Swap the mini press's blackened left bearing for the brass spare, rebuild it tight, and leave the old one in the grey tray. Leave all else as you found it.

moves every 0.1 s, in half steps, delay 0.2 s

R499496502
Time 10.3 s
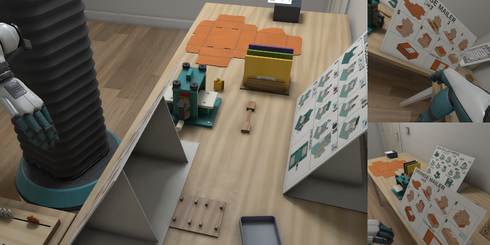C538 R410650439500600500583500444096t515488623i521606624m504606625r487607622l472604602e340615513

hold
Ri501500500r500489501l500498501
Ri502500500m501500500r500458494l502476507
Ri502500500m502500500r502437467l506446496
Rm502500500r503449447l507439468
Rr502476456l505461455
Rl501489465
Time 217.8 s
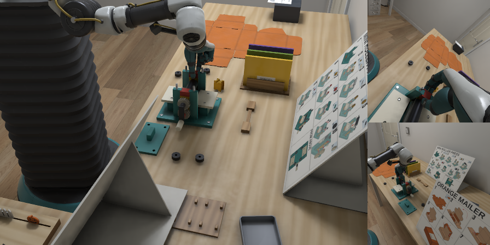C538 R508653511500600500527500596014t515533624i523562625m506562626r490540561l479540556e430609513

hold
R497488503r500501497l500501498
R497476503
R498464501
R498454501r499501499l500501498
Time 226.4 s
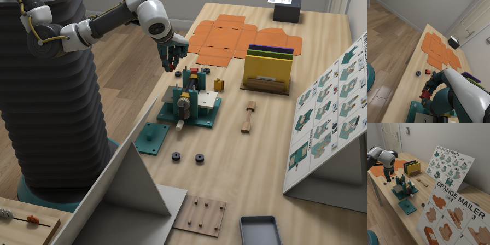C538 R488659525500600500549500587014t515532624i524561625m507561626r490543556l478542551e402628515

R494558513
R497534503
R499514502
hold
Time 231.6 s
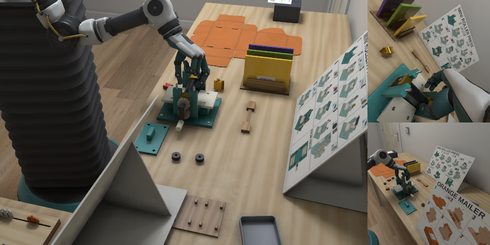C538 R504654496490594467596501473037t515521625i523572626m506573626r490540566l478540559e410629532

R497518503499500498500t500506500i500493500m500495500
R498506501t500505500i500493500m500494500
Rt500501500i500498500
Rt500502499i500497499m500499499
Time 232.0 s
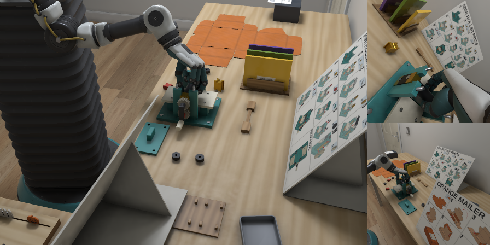C538 R503661497491594467596500473025t515527625i524566626m506567626r490540566l478540559e408630533

Rt501510497i499494498m500497498r500500499l501500499
Rt502519495i499489497m500493497r500500497l501500498
Rt502524492i498487496m500489496l501500497
R499496502r500500497
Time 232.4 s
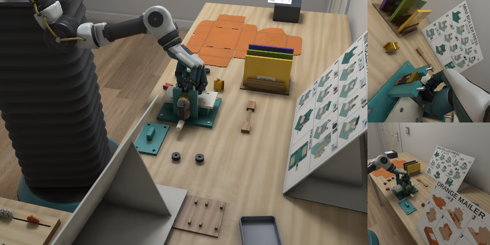C538 R503661496491594467596500473023t515528624i524565626m506566625r490540565l479540558e408630533

Ri498487496r500500497l500500498
R499492502r500500497l500500498
R499484502r500500497l500501498
R499476502
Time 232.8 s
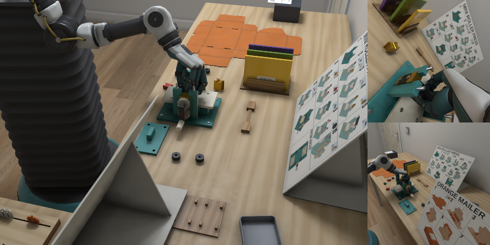C538 R503661496491594467596500473022t515529624i524565626m507566625r490540561l479540555e408630533

R499470502r500501497l500501498
R499468504
R499464504
R499464504r499501498l500501498
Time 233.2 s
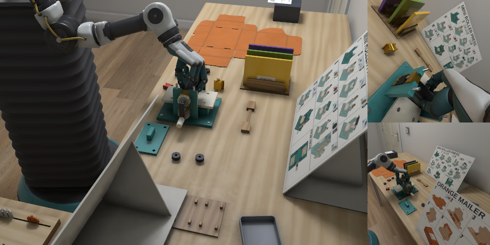C538 R504657496491594467596500473022t515529624i524565626m507566625r490541558l479541553e408630533

R498468501
R499474502
R502482501i498486496r500502499
R502492501
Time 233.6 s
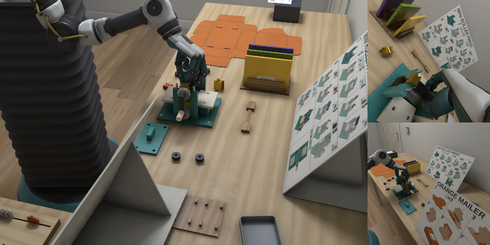C538 R504651496491594467596500473022t515529624i524565626m507566625r490542556l478542551e410629532

R501500502
R499504504
R497506503
R497508503
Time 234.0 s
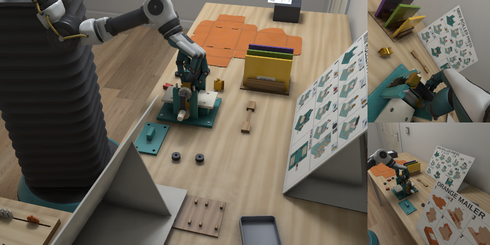C538 R504652496491594467596500473022t515529624i524565626m507566625r490543556l478542551e411629532

R497510503
R495516503
R495520503
R495520503500500500500
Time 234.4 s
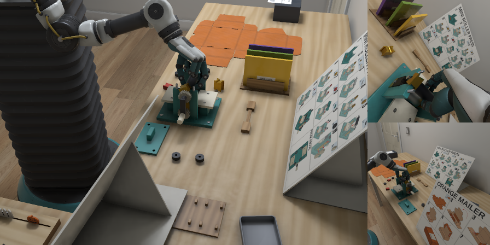C538 R504656496491594467596500473022t515529624i524565626m507566625r490543556l478542551e409630533

R495516503
R497506503
R499498504
hold
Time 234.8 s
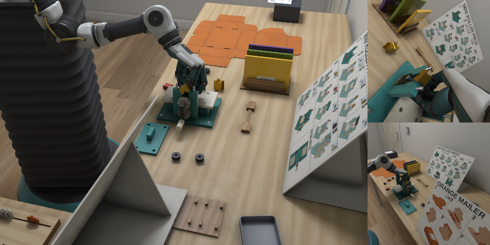C538 R503661496491594467596500473022t515529624i524565626m507566625r490543556l478542551e408630533

hold
R499498502t501512497i499493498m499495498
R498496501t500501500i500500501m500499500
Rt500498500i500502500m500502500
Rt500496500i500504500m500504500
Rt500493500i499510499m500508500r500499502l500499501
Ri499508499r500496503l500500503
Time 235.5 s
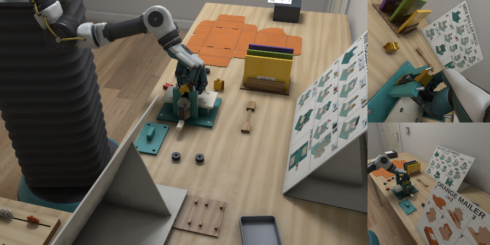C538 R503661496491594467596500473027t515526624i524567626m507568625r490543556l478542551e408630533

Rt500497500i499504499m500503500r500499505l500499503
Rr500499504l501498506
R499496502i500499500r500501505
Rr500499505l500500503
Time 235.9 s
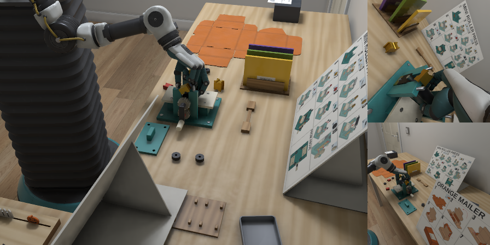C538 R503661496491594467596500473038t515521624i523574625m507574625r490541560l478541554e408630533

R499494502l500500502
Ri500499500r500500502
R497486503r500500501
R497476503
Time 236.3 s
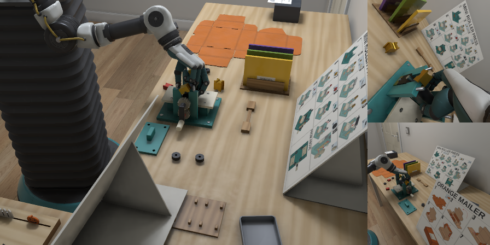C538 R504660496491594467596500473038t515521624i523573625m507574625r490540565l478540559e408630533

R499456504500496500500t500503500i500499500m500499500
R499434504498492499500t501510498i500495499m499495499r500500499l501500499
R499430510496476501500t500503500i500498500m500498500r500500501l501500501
R499446518496456501500t501510498i500494499m500494499r500500499l501500499
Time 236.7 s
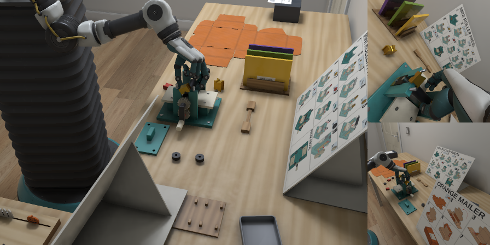C538 R504654497491594467597500475035t515522624i523572625m507573625r490540566l478539559e409630532

R500460523494440500500t500501500i500499500m500499500r500500501l500500501
R497468524494436500500t500510498i500495499m500495499r500500498l500500499
R497472524494434498500t499495502i500502501m500501501r500500501l500500501
R498478522494434498500i500502501
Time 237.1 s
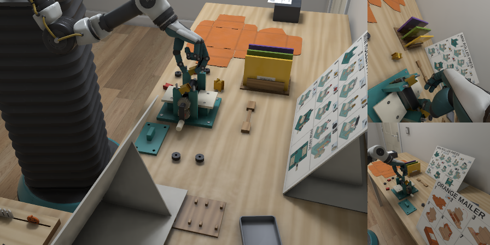C538 R504642501506592462599500515022t516531623i523567625m506568625r490540565l479539559e407630527

R498486522494434498500
R500492523495436496500t500497500
R500496523495436494500
R498496522497434495500
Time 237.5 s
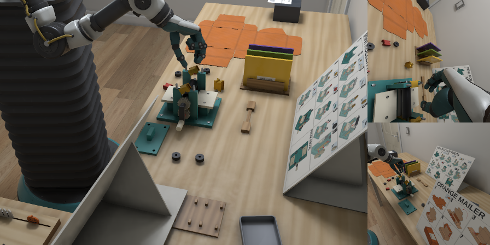C538 R505639505526590464580501560028t515526625i523569626m506569626r490540566l479539560e404628517

R498498520497434495500
R501500519498436493500
R500506515500446494500
R499514510501466498500
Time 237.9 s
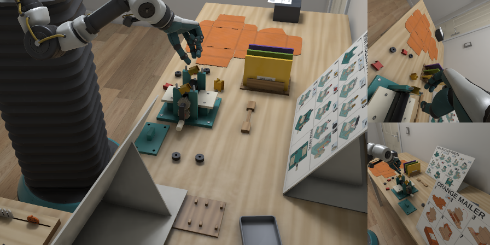C538 R506639510542588476548501588029t515525624i523569626m506569626r490540566l479539560e403625508

R498516506500484500500
R499506504501494498500
hold
hold
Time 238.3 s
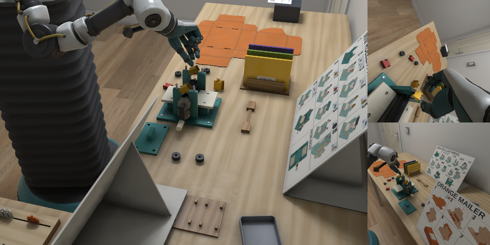C538 R506642512548586486527500596029t515525624i523569626m506569626r490540566l479539560e404622504

hold
R499506502501500504500
R499514502500500508500
R499522504500500506500
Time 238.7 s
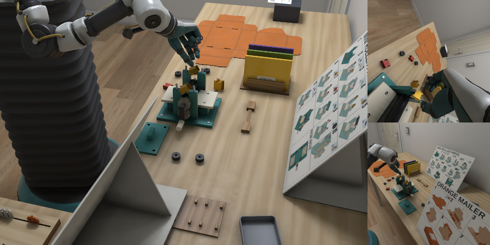C538 R506643512547587487527500596029t515525624i523569626m506569626r490540566l479539560e404622504

R499526504t500506500i500494500m500494500
R498522501
R498512501i500494500m500494500
R499504502t500505500i500494500m500494500
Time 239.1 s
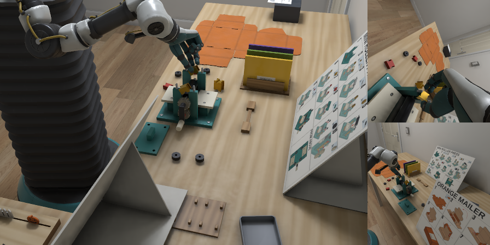C538 R506648512545588487527500596023t515528625i524566626m506566626r490540566l479539560e405623506

Rt500500499i500494500m500494500
Rt500503499i500498499m500498499
R498498501t501509497i499497498m500497497r500500498l500500499
Rt501515496i499495498m499496497r500500497l500500497
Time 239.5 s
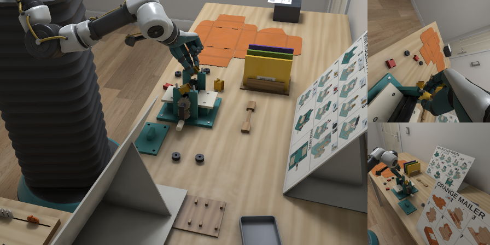C538 R506649512545588487527500596017t515529624i524561626m507561626r490540566l479539560e405623506

Rt501516496i499494498m499494498
Rt501514496i499493498m499494498r500500497l501500497
Rm500493497r500500497l501501498
Rr500500497l501501498
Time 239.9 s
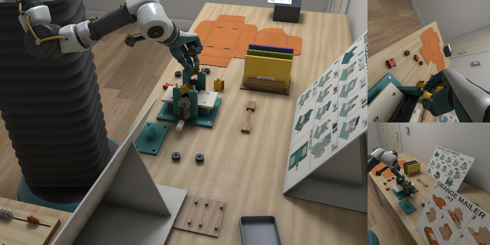C538 R506650512545588487527500596015t515532624i524562626m506562626r490540563l479539557e404623506

R497496503r500500497l500500498
hold
Rr500501497l500500498
hold
hold
